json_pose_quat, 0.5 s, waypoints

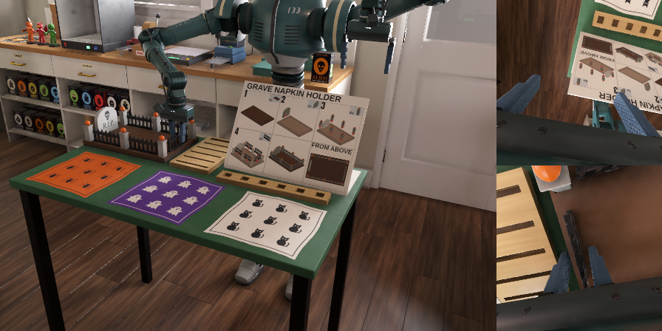R 404 -246 53, -1 -1 -100, 2 -100 1, 28. L 374 371 373, 0 0 -100, 0 -100 0, 110. Base. Camera 1633 599 634, -82 -38 -42, -43 90 2
{"right": {"position": [0.404, -0.246, 0.053], "rotation": [0.005, 1.000, 0.010, -0.003], "gripper": 0.028}, "left": {"position": [0.374, 0.371, 0.373], "rotation": [0.000, -1.000, -0.001, 0.000], "gripper": 0.110}, "base": [0.000, 0.000, 0.000]}

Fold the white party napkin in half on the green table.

{"right": {"position": [0.405, -0.245, 0.138], "rotation": [0.001, 1.000, 0.010, -0.005]}}
